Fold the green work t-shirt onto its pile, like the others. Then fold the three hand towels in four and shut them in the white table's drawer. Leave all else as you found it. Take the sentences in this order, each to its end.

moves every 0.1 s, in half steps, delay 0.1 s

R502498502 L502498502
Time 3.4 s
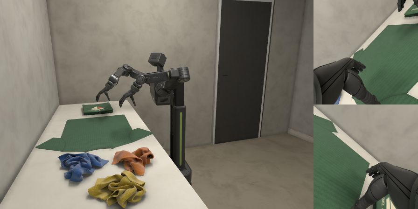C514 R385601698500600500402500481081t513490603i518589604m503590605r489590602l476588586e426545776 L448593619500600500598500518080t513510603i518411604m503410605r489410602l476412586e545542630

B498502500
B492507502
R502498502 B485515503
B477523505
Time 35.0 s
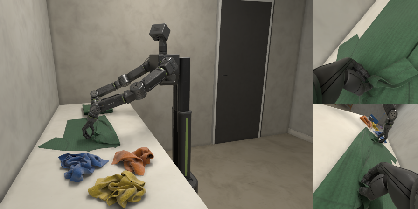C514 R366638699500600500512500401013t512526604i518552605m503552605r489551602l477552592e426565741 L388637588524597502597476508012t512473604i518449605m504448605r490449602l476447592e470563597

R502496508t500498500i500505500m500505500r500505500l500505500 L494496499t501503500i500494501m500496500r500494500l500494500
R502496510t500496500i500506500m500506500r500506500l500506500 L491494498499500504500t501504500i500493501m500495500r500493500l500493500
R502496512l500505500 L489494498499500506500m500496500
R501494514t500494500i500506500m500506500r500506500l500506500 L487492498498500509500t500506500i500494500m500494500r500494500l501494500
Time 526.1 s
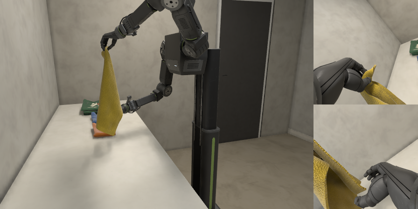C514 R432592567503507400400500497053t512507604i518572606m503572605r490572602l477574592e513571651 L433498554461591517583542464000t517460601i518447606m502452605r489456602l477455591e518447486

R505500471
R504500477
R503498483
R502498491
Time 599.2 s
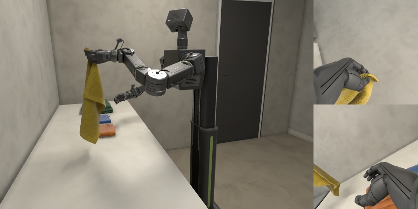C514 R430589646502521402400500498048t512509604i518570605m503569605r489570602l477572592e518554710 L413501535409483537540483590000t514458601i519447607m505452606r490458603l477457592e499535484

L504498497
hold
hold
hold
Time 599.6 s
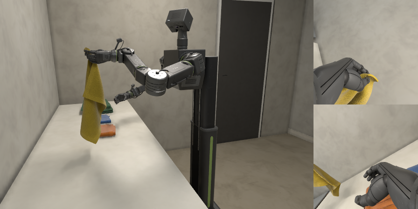C514 R430589646502521402400500498048t512509604i518570605m503569605r489570602l477572592e518554710 L412501535409483537540483590000t514458601i519447607m505452606r490458603l477457592e500535484

hold
hold
hold
hold
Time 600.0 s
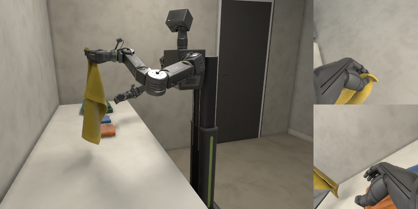C514 R430589646502521402400500498048t512509604i518570605m503569605r489570602l477572592e518554710 L413501535409483537540483590000t514458601i519447607m505452606r490458603l477457592e500535484

hold
hold
hold
hold
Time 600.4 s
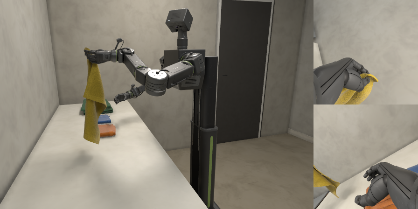C514 R430589646502521402400500498048t512509604i518570605m503569605r489570602l477572592e518554710 L413501535409483537540483590000t514458601i519447607m505452606r490458603l477457592e500535484

hold
hold
hold
hold
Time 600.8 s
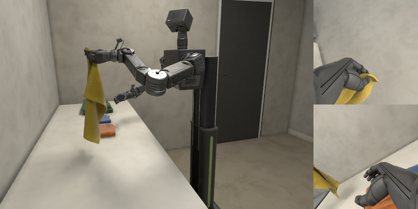C514 R430589646502521402400500498048t512509604i518570605m503569605r489570602l477572592e518554710 L413501535409483537540483590000t514458601i519447607m505452606r490458603l477457592e500535484

hold
hold
hold
hold
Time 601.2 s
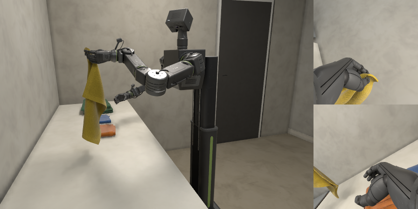C514 R430589646502521402400500498048t512509604i518570605m503569605r489570602l477572592e518554710 L413501535409483537540483590000t514458601i519447607m505452606r490458603l477457592e500535484

hold
hold
hold
hold
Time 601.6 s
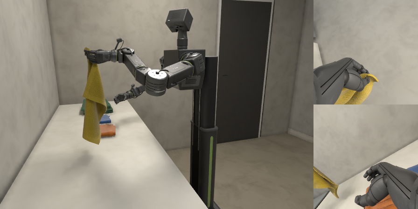C514 R430589646502521402400500498048t512509604i518570605m503569605r489570602l477572592e518554710 L413501535409483537540483590000t514458601i519447607m505452606r490458603l477457592e500535484

hold
hold
hold
hold
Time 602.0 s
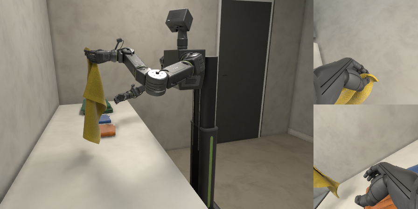C514 R430589646502521402400500498048t512509604i518570605m503569605r489570602l477572592e518554710 L413501535409483537540483590000t514458601i519447607m505452606r490458603l477457592e500535484

hold
hold
hold
hold
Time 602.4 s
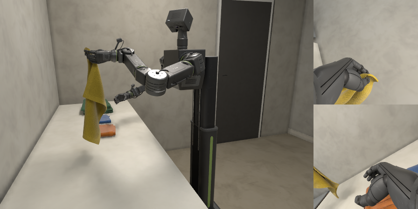C514 R430589646502521402400500498048t512509604i518570605m503569605r489570602l477572592e518554710 L413501535409483537540483590000t514458601i519447607m505452606r490458603l477457592e500535484

hold
hold
hold
hold
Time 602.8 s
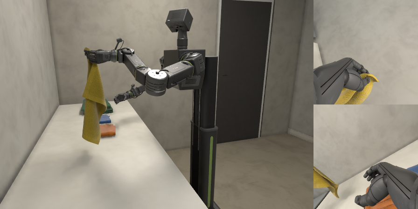C514 R430589646502521402400500498048t512509604i518570605m503569605r489570602l477572592e518554710 L413501535409483537540483590000t514458601i519447607m505452606r490458603l477457592e500535484

hold
hold
hold
hold
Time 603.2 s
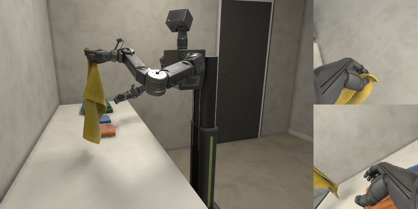C514 R430589646502521402400500498048t512509604i518570605m503569605r489570602l477572592e518554710 L413501535409483537540483590000t514458601i519447607m505452606r490458603l477457592e500535484

hold
hold
hold
hold
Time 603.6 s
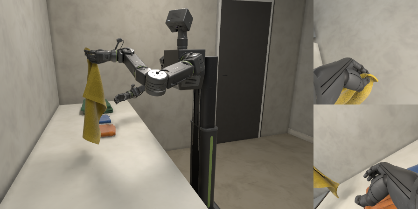C514 R430589646502521402400500498048t512509604i518570605m503569605r489570602l477572592e518554710 L413501535409483537540483590000t514458601i519447607m505452606r490458603l477457592e500535484

hold
R504498491
R503500483500502500500m500501500r500501500e505514493
R503500471500506500500e508524486
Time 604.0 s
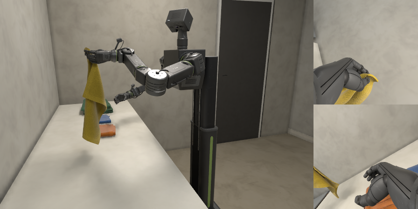C514 R430589646502521402400500498048t512509604i518570605m503569605r489570602l477572592e518554710 L413501535409483537540483590000t514458601i519447607m505452606r490458603l477457592e500535484

R503502461498508500500l500501500e511532482 Le499508504
R502502449498510500500e510536478
R503504440498510500500e507540474
R500502435498512500500e503540473
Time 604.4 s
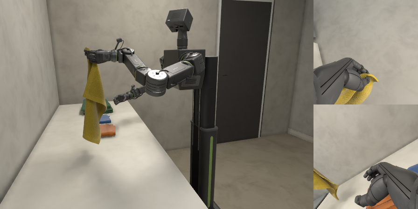C514 R430589640499520402400500501048t512509604i518570605m503570605r489570602l477573592e520558707 L413501535409484537540483590000t514458601i519447607m505452606r490458603l477457592e499535485

R499504433498512500500t500499500i500501500m500501500r500501500e499540472
R499504431498512500500e495538473
R497504431498512502500e489534474
R497502431498512502500e481528477
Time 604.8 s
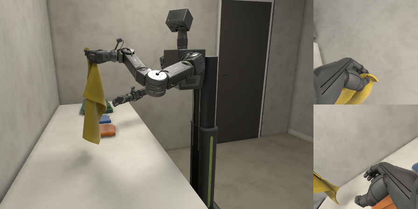C514 R429590631493519402400500507049t512509604i518570605m503570605r489571602l477573592e520565703 L413501535409483537540483590000t514458601i519447607m505452606r490458603l477457592e499536485

R495502432498512502500i500501500l500501500e473524479
R495502432498512500500e468522480
R493502432498512500500t500499500r500501500e463520479
R491504432498512500500e461520477
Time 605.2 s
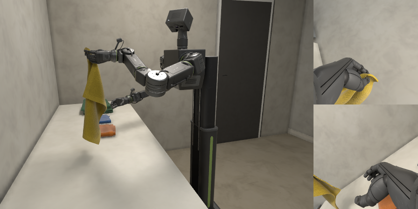C514 R428591618485517403401500515050t512508604i518571605m503571605r489571602l477574592e517570699 L413501535409483537540483590000t514458601i519447607m505452606r490458603l477457592e499536485

R491502432498510500500i500501500m500501500e458520473
R489502433498510500500e457522470
R487502433498508500500t500499500r500501500l500501500e459524465
R485502434498508500500e458528459
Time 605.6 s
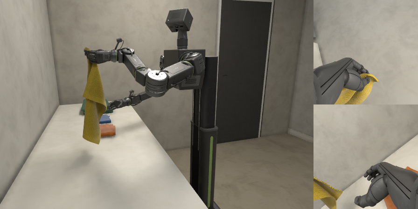C514 R426592608480516403402500521051t512508604i518572605m503571605r489572602l477574592e511574694 L413501535409483537540483590000t514458601i519447607m505452606r490458603l477457592e499536485

R485502434498508500500m500501500e461528455
R484504436500510500500e464530452
R484502438500510500500t500499500i500501500e467530447 L502498500
R483502444498508500500e472526450
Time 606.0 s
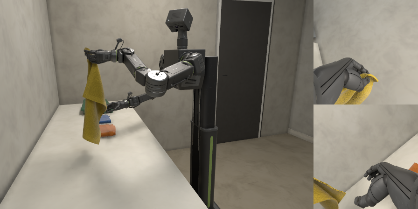C514 R422592595474515405404500526053t512507604i518572605m503572605r489573602l477575592e504578687 L413501535409483537540483590000t514458601i519447607m505452606r490458603l477457592e499536485

R485500452498506500500e477522454
R488500461498506500500e483516463
R492500471e486512472
hold
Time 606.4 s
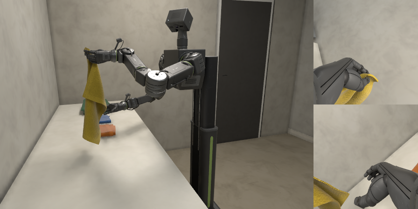C514 R419593587470514406405500530054t512506604i518573605m503572605r489573602l477575592e501583679 L412501535409483537540483590000t514458601i519447607m505452606r490458603l477457592e499536485

hold
hold
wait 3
R498500498500498502500
R493502495500496502500
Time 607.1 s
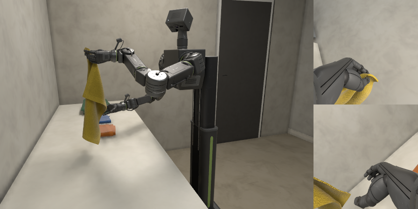C514 R418593585469514406405500531054t512506604i518573605m503572605r489573602l477575592e500583677 L412501535409483537540483590000t514458601i519447607m505452606r490458603l477457592e499536485

R486502490502492500500
R481504485502490500500t500501500i500499500m500499500l500499500
R476504482502486500500
R473506479502484500500r500499500l500499500
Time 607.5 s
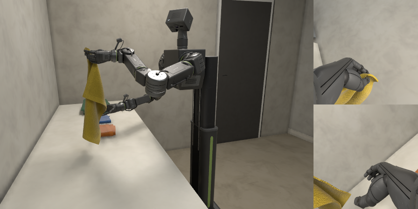C514 R416593583472514405404500528054t512506604i518573605m503572605r489573602l477574592e497583677 L412501535409483537540483590000t514458601i519447607m505452606r490458603l477457592e499536485

R473506477502482500500
R473506475502480500500i500499500l500499500
R474504472502480500500t501506500i500497500m500498500r500499500
R476504472502480500500t501500500i500499500m501500500r500499500
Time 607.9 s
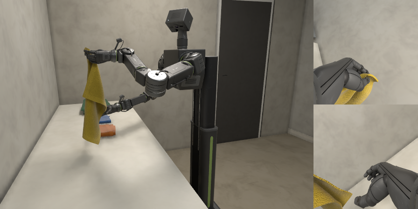C514 R412595579482515403402500518052t512507604i518572605m503572605r489572602l477573592e490581675 L412501535409483537540483590000t514458601i519447607m505452606r490458603l477457592e499536485

R480504471502480502500t501506500i500497500m500498500
R482504471502480502500t500499500i500499500m500499500r500499500l500499500
R486504470502482502500
R488504470504482499500t499498500m500499500r500498500
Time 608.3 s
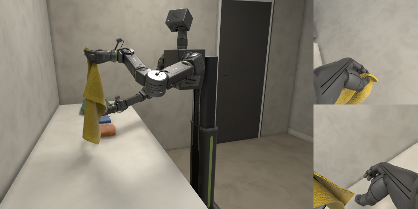C514 R408596574493516401400499507046t513511605i518569605m503570605r489571602l477572592e483579671 L412501535409483537540483590000t514458601i519447607m505452606r490458603l477457592e499536485

R492504469504484499500
R496502470502486500500t500501500i500499500l500499500
R500502469
R502502469500494500500
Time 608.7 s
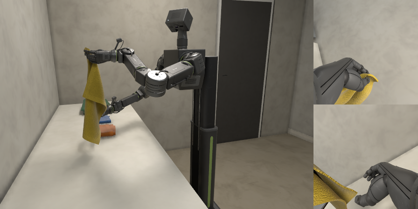C514 R406597569503517402400500497047t512509605i518569605m503569605r489569602l477571592e477576668 L412501535409483537540483590000t514458601i519447607m505452606r490458603l477457592e499536485

R504500467m500499500
R503500465500496500500r500499500
R505500464
R505500464t500501500
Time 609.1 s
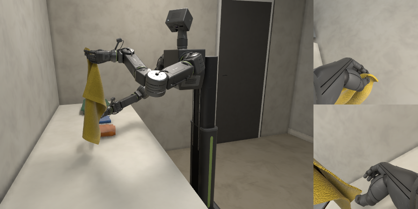C514 R407597564506517402400500494046t513510605i518568605m503569605r489569602l477570592e475577664 L412501535409483537540483590000t514458601i519447607m505452606r490458603l477457592e499536485

R506502468502498500500m500499500
R506500470
R506500477
R505500483
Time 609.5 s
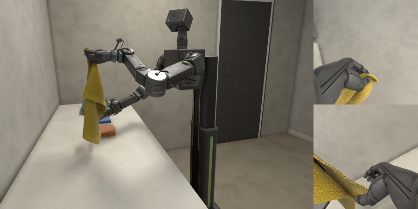C514 R407597558507518402400500493045t513511605i518568605m503568605r489569602l477570592e473577659 L412501535409483537540483590000t514458601i519447607m505452606r490458603l477457592e499536485

hold
hold
hold
hold
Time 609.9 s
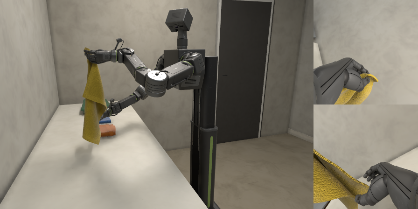C514 R408598555507518402400500492045t513511605i518568605m503568605r489569602l477570592e473577658 L412501535409483537540483590000t514458601i519447607m505452606r490458603l477457592e499536485

Rt500501500i500499500r500497500l500497500
Rt500510499i500495500m500497500r500494500l500494500
R504498501t500502500i500498500m500498500r500498500l500499500
Rt500504500i500495500m500495500r500494500l500496500
R504498499498498500500t500503500i500495500m500495500l500496500
R504498499m500495500r500494500l500496500
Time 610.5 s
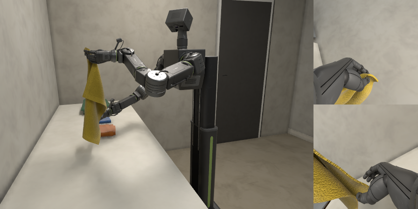C514 R408598555507518402400500492037t513515604i518565605m503565605r489564603l477567592e473577658 L412501535409483537540483590000t514458601i519447607m505452606r490458603l477457592e499536485

Rt500504500i500495500m500495500r500495500l500496500
Rt500503500i500496500m500495500r500494500l500496500
Rt500503500i500496500m500495500l500496500
R504498501t500504500i500495500m500495500r500495500l500495500
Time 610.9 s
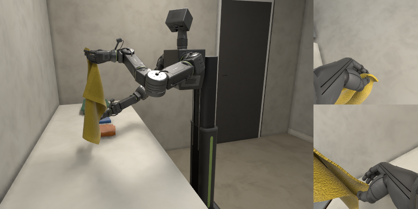C514 R408598555508517402400500492026t513520604i518558605m503559605r489557603l477561592e473577657 L412501535409483537540483590000t514458601i519447607m505452606r490458603l477457592e499536485

Rt500504500i500495500m500495500l500495500
Rt500504500i500495500m500495500r500495500l500495500
Rt500504500i500495500m500495500l500494500
R504500499t500504500i500495500m500495500r500494500l500494500
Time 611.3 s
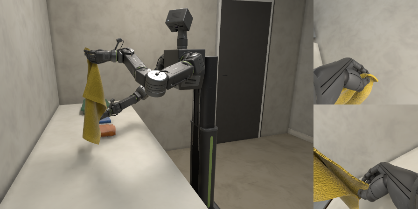C514 R408597555508517402400500492016t513524604i518553605m503552605r489552603l477555592e473577658 L412501535409483537540483590000t514458601i519447607m505452606r490458603l477457592e499536485

Rt500504500i500495500m500495500r500494500l500494500
Rt500504500i500495500m500495500r500494499l500494500
Rt500504500i500495500m500494500r500495499l501494500
Rt500505500i500495500m500494500r500494500l501494500
